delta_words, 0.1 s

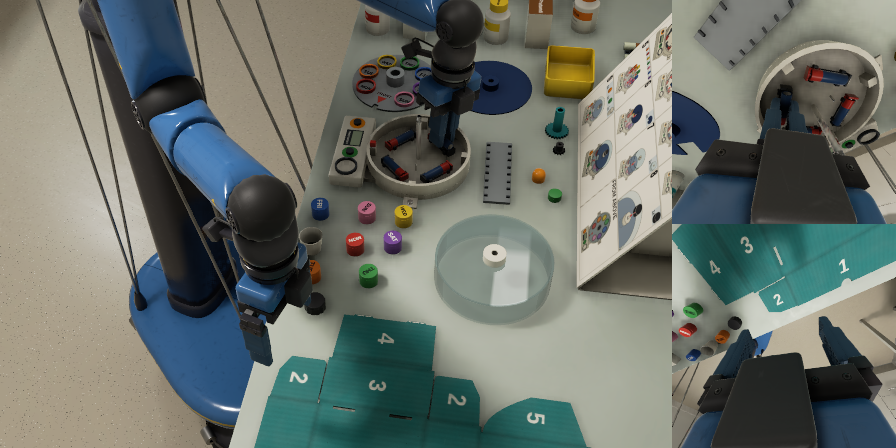R -122 969 692, 0 100 0, -45 0 -89, 94. L 126 1078 1154, -9 99 -6, -83 -11 -55, 13. Base. Camera 1113, -4 75 66, 100 5 0

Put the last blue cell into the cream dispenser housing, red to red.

R right 0 L down 4 close 5 B500500500
